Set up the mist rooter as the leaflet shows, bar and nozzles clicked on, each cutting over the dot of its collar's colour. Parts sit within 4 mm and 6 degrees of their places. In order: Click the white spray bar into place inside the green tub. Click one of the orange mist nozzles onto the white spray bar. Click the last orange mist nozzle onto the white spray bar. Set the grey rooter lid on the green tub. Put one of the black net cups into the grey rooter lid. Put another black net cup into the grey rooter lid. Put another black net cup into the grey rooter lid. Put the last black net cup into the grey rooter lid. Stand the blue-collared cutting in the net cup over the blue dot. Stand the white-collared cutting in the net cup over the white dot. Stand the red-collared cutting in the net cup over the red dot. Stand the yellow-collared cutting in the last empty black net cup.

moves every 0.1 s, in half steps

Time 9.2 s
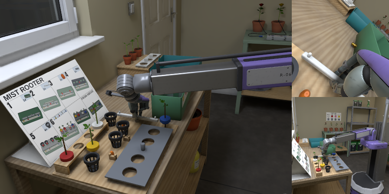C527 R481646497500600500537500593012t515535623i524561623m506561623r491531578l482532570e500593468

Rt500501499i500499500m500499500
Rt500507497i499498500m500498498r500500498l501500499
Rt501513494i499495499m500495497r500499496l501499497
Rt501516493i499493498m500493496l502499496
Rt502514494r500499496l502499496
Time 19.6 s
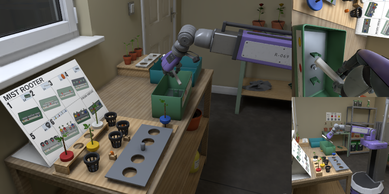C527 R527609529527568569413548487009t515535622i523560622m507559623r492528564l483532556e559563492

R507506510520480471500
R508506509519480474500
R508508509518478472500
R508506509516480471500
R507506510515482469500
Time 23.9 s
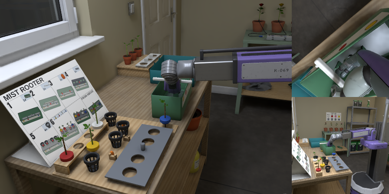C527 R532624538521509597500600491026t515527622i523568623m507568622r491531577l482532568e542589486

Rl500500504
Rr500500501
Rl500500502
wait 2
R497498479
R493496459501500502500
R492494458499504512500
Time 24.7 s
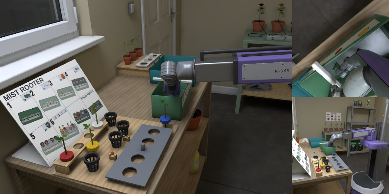C527 R531623533521509597499600492026t515527622i523568623m507568622r491531578l482532570e542589483

R493492470495510524500
R497490479492516532500
R496490482491516534500
R500488485493516534500
R502486490493518534500
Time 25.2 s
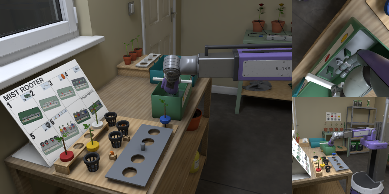C527 R530622527529521593470595488026t515527622i523568623m507568622r491531578l482532570e544583480

R505486496491520534500
R504486500490520533500
R507484506490520531500
R508484508490520531500
R510486509490520531500
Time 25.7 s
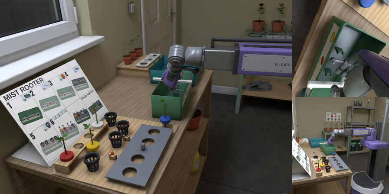C527 R531619527537538584442581489026t515527622i523568623m507568622r491531578l482532570e550576483

R511484510490522533500
R509484511488522532500
R507486510487522530500
R507486512485524526500
R507488510487526525500
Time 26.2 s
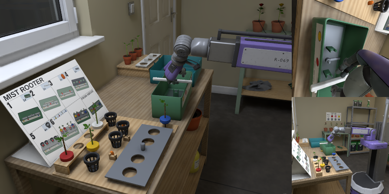C527 R533616529541558571422562495026t515527622i523568623m507568622r491531578l482532570e556570489

R507490512487526525500
R506490513486526524500
R506490513484526524500
R505490511485526526500
R505490511484526524500
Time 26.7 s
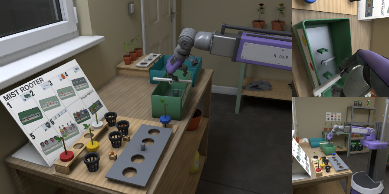C527 R534615532541575553410543509026t515527622i523568623m507568622r491531578l482532570e561566495

R506490513484528522500
R504492514482530519500
R506494513481530517500
R504494514480530515500
R505494515480530515500
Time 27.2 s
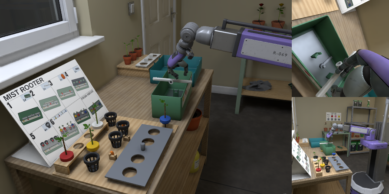C527 R535613534539588528409531527026t515527622i523568623m507568622r491531578l482532570e564563503

R504494514480530515500
R504494514481530517500
R504494514481530517500
R504496514480530515500
R504496514479530512500
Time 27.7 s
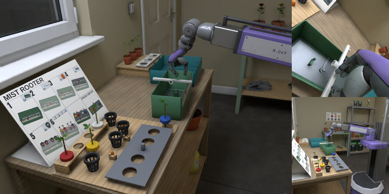C527 R535613536530595503415525546026t515527622i523568623m507568622r491531578l482532570e566561511

R502498514477530508500
R502498514476530506500
R502498514476530506500
R502498514476530506500
R502500514474530505500
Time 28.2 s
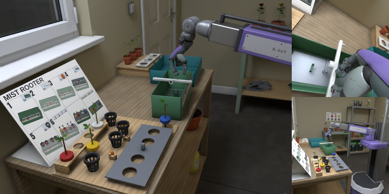C527 R535613539521595476428532562026t515527622i523568623m507568622r491531578l482532570e567560521

R502500514474530505500
R501500513476530504500
R501502513476528506500
R501502513476528504500
R500502515472528501500
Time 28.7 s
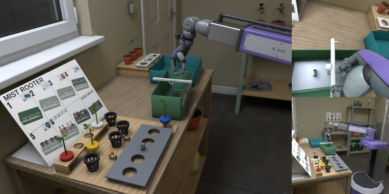C527 R534613541508587451444545570026t515527622i523568623m507568622r491531578l482532570e568561531

R500502515471526498500
R500504515472526495500
R499504513472526495500
R499506513470524496500
R499506513470524496500
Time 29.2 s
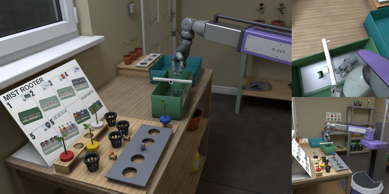C527 R533614544497570429461565566026t515527622i523568623m507568622r491531578l482532570e567564544

R499506513470524496500
R499506513472526495500
R497506512469524494500
R497508512469522494500
R495510513468520492500
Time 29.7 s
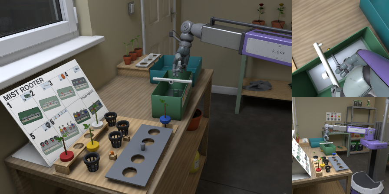C527 R532616547483549415478582552026t515527622i523568623m507568622r491531578l482532570e567569555

R495510513467518490500
R495510513467516489500
R495512513467516489500
R494514511467516489500
R495512509467516489500
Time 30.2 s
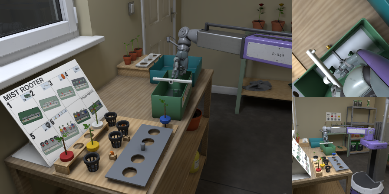C527 R530618550473525407493596527026t515527622i523568623m507569622r491531578l482532570e565578568

R495518504469514490500
R494522501471512489500
R496524495476508491500
R498520495482506495500
R499512494
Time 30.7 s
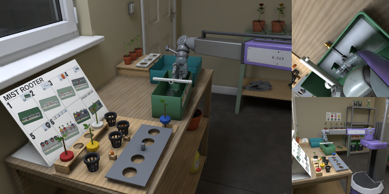C527 R528623549466506406502600506026t515527622i523568623m507569622r491531578l482532570e564589574

R501504497497500499500
R502498499
hold
hold
R496500486498502501500t500502500i500498500m500498500
R492500473496502502500t500504499i500499500r500500499
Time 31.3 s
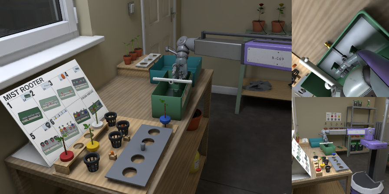C527 R528623549466506406502600505025t515527622i523568623m507568622r491531578l482532570e564590573

R491502469495500502500t500501500i501500500m499500500
R493500475t500502500i501500500m499500500
R498500486t500506498i500497499m500497499r500499497l501500499
Rt500499500i500501500m500501500r499500500l500500501
R502498499t500504499i499498500m500498500r500500499l501500500
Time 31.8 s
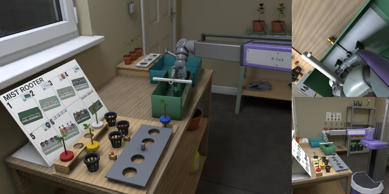C527 R526624543466503406501600503018t515533620i524566622m506566622r491531577l482532569e563592569

Rt501508498i499496500m500496499r500499496l501500497
Rt501512496i499494499m500493498l502499496
Rt499497502i500501501m500500501r500500501l500501502
Rt499494502i501502500m500503501
Rt500500501i501500500m500501500r500501502l500501503
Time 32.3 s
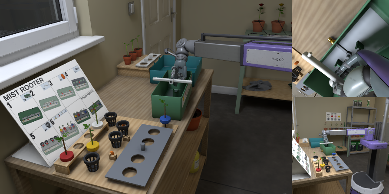C527 R526624543466503406501600503016t515533621i523565623m506564622r491531577l482532569e563592569

Rt501510497i500494499m500495499r500499496l501500498
Rt502515495i499493499m500492498l502499496
Rt500498501i500500501m500500501r500500501l500500502
Rt500501500r500501502l500501503
Rt500506498i499498499m500499499r500500499l500500501
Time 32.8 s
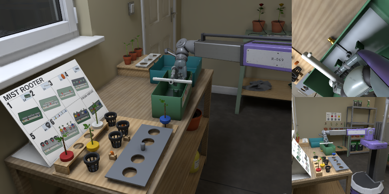C527 R526624543466503406501600503013t515535621i524563623m506563623r492531577l482532569e563592569

Rt501513495i499494498m500495497r500499496l501499496
Rl502499496
Rt501512496i499494499m499495499r500499496l502500496
Rr500499496l502500496
Rr500499496l501499496
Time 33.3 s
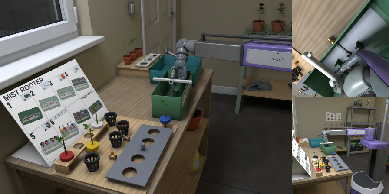C527 R526624543466503406501600503010t515537621i523562623m506562622r492530573l484531564e563592569

Rm500495498r500499496l500499496
Rr500499496l500500497
R502496499
R502482499r500499496l500501498
R501468497503500501500
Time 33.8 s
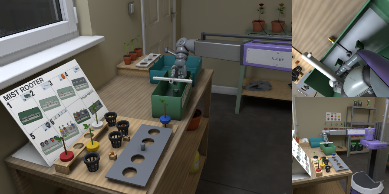C527 R526622544466503406501600503010t515537621i523561623m506562622r492528567l483531558e563591569

R501466497511494506500
R499470498523488512500r500500497l500500499
R499474498528486514500
R501472497531486515500
R501472497531484517500
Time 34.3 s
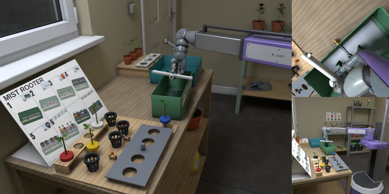C527 R526615543475521406490597524010t515537621i523561623m506562622r492528565l483531557e562580565

R501472497531484517500
R500474496531484515500
R502476495531482515500
R502480495531480515500
R500482496530480513500
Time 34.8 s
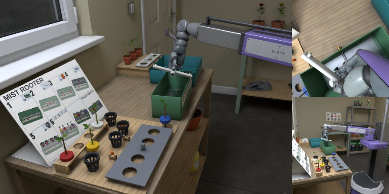C527 R526610543486544411471584546010t515537621i523561623m506562622r492528565l483531557e563569557

R500482496530480513500
R502484495531480515500
R502486495528480514500
R502490495528478514500
R500492496530478513500
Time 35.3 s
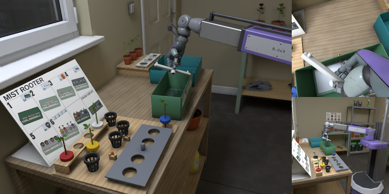C527 R527608542495565424452566559010t515537621i523561623m506562622r492528565l483531557e564562549

R502494495529478511500
R502496495529478511500
R501498493527478512500
R501498493527476512500
R504500494529476511500
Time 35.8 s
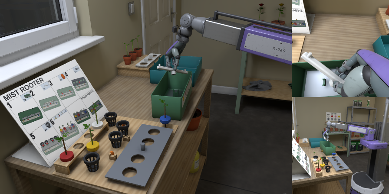C527 R527608541502582442434544561010t515537621i523561623m506562622r492528565l483531557e565560540

R504502494529476511500
R503506492529476511500
R501508493527476512500
R504512494527476512500
R504518494528478509500
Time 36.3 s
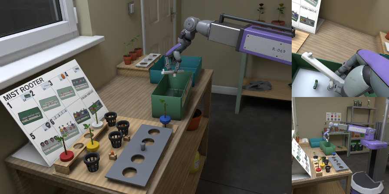C527 R527611541503594466418522553010t515537621i523561623m506562622r492528565l483531557e569562531

R504524494528478509500
R502536495529478511500
R502544495529476511500
R502550495528476509500
R505552496528478509500
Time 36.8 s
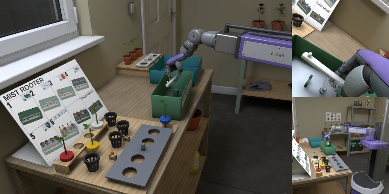C527 R527623540500600491408503538010t515537621i523561623m506562622r492528565l483531557e574572523

R505558496523482507500
R503558497516488506500
R502554499
R502544499503498503500
R502526499
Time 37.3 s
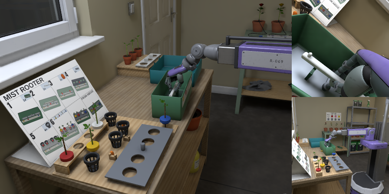C527 R527636540496600501405496531010t515537621i523561623m506562622r492528565l483531557e577585519

R502508499500500500500
R502500499
hold
hold
R501512502501500502500
R502524504
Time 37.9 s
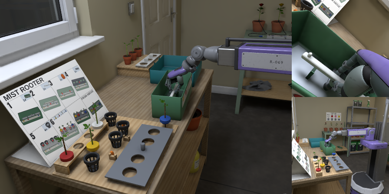C527 R527639540496600501405496531010t515537621i523561623m506562622r492528565l483531557e577587519

R503526503
R503520501
R502510499
R500502500
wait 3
R502500499t502520491i499491497m500491496r500501499l501500501
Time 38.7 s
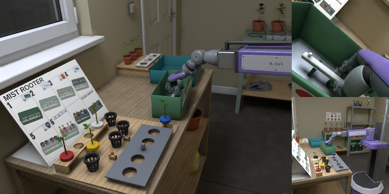C527 R528642541496600501405495531010t515537621i523561623m506562622r492528565l483531557e577591519

R502504499t504527486i498486496m499487494
R502508499t504527485
R501510502t504528485i498484495m499485493r500501498
R501512502
R500518500
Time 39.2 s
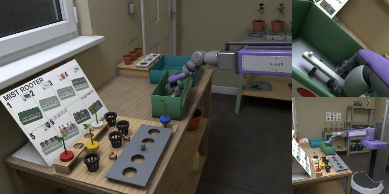C527 R528643541495600502405495531008t515538621i523561623m506561622r493529564l483531557e577592520

R500522500
R500526500
hold
hold
R500510500499500498500t504524488i498487496m500488495
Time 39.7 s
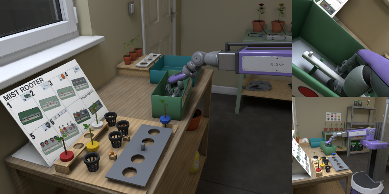C527 R528644541495600502405494531008t515538620i524561623m506561622r493529564l483531557e577592520

R500500500t503522490i498488497m500489496
R500494500t503520491i498489497m499490496
R500490500t502519492i498490497m499491496
R500490500t502518492i499491497
Ri499492498m500492497
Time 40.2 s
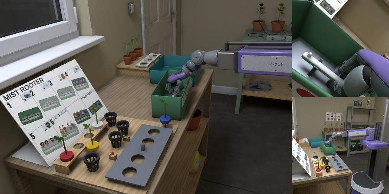C527 R527643541496600501405495531009t515537621i523561623m506561622r493529564l483531557e577591519

Rt502518492
Ri499493498m499493497
hold
Rt502517493
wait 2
R502494499t501509496i499496499m500496498r500500499
Rt500500499i500501500m501500500r500500501l500500501
R502496499t500499500m500501500r499500500l499500500
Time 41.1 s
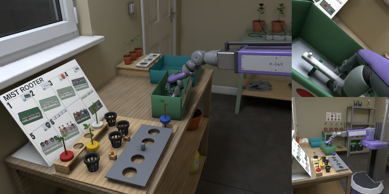C527 R527643541495600501405495531011t515536621i523562623m506562623r493529565l483531557e577591519

Ri500501500r500500499l500500499
Rt500499500i500501500m499501500r500500499l501500500
Ri500501500m500501500l501500500
Rt500495500i500505500m500505500r500500501l500500501
Rt500493500i500506500m500506500r499501507l500500506
Rm500504500r499501506l500500505
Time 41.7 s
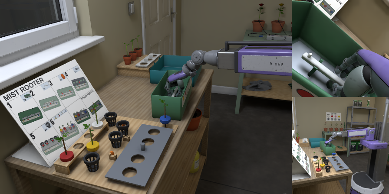C527 R527643541495600501405495531023t515530621i523568623m506568623r492529568l483531559e577591519

Rt500496500i500502500l500501509
Rr500501503l500500504
Ri500499500r500501503l500500506
R500494500t500501500i500501500m501499500r499501506l500501507
R500476500t500503500i500497500m501497500
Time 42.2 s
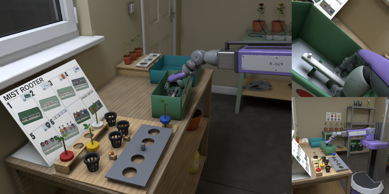C527 R527642541495600501405495531026t515528621i524569623m506568623r491531576l482531568e577591519

R498456496m500497500
R486440473502498499500
R470436448502496499500i500501500r500500499
R458438429502496499500t501507499i500498500m500496499r500499497l501500499
R454442420504494498500t500500501i500499500m501500500r500500499l500501501
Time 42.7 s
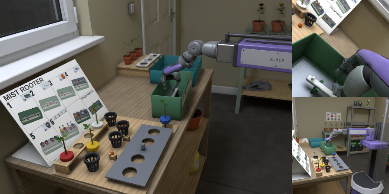C527 R520627530496600503404495529017t515533621i524566623m506564622r491531578l482532570e572579512

R452446416504494498500t501504499i500498500m500497499r500500499l500501500
R450452415502494499500t500496501m500502501l500501501
R447458414502494499500
R444464413502492499500
R443474411502494499500m500501500
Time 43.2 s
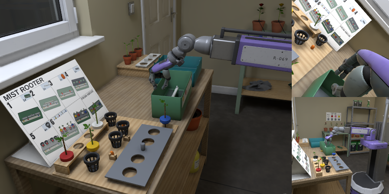C527 R507616508498600506403496523020t515530622i523565623m506565623r491531578l482532570e560570494

R442486412502494499500
R439498411502494499500
R439508411502494499500
R438514409502494499500
R441516410502494499500
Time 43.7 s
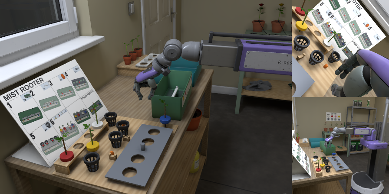C527 R490618484499600509402498518020t515530622i523565623m506565623r491531578l482532570e545569476

R443518411502494499500
R445520410502494499500
R445522410502494499500
R446522412502494499500
R447524410502492499500
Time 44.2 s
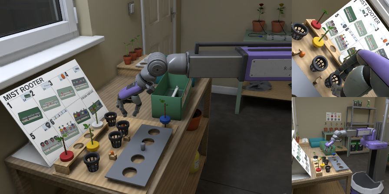C527 R475624461501599511401499513020t515530622i523565623m506565623r491531578l482532570e530574457

R447524410502492499500
R447522410502494499500
R448524411502494499500
R453532422
R461540436501496502500
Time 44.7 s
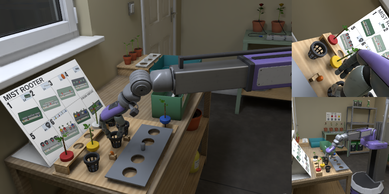C527 R461632439502599513400501508020t515530622i523565623m506565623r491531578l482532570e515580438

R477542462
R493538488
R500524500
hold
R503498501500498500500
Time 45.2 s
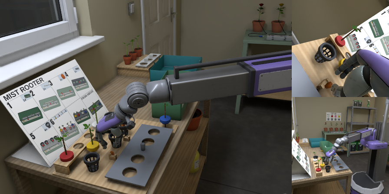C527 R459639436501599513400500507020t515530622i523565623m506565623r491531578l482532570e512587434

hold
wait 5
R503496503
hold
hold
hold
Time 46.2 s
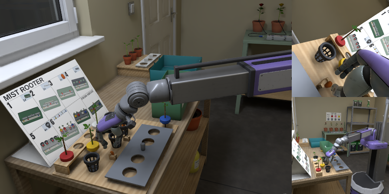C527 R459638436501599514400500506020t515530622i523565623m506565623r491531578l482532570e512587435

R502514504
R502530505
R504540505
R504540505498502501500
R504532505
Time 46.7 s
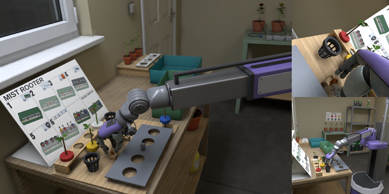C527 R459646437501599513400500507020t515530622i523565623m506565623r491531578l482532570e512593435

R502524505
R502510504
hold
hold
hold
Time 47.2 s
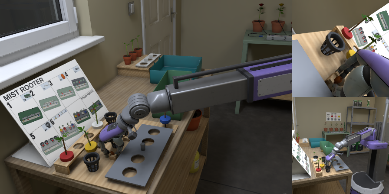C527 R459650437501599513400500507020t515530622i523565623m506565623r491531578l482532570e512596436

hold
hold
Rt500501500i500501500m500499500
Rt500505500i500498500m500496500
Rt500506500i500497500m500495500
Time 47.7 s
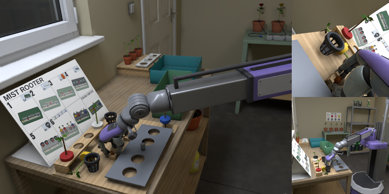C527 R459650437501599513400500507019t515531622i524565623m506564623r491531578l482532570e512596436

Rm500495500
Rt500504500i500496500m500495500
Rt500499500m500497500
Ri500497500m500500499
Rt500502499i500501500m500498499
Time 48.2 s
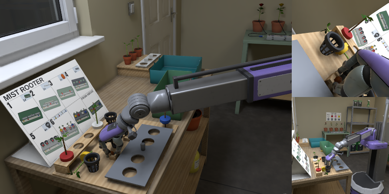C527 R459649437501599513400500507012t515534622i524561622m506560623r491531578l482532570e512596436

Rt500509497i500498499m500495498r500500499l501500500
Rt501514495i499495498m499492497r500499496l501499497
Rt501516494i499493498m499490496l502499496
Rt501513495m499491496r500499496
Rt500508497i499495499m500493497r500499496l502500496
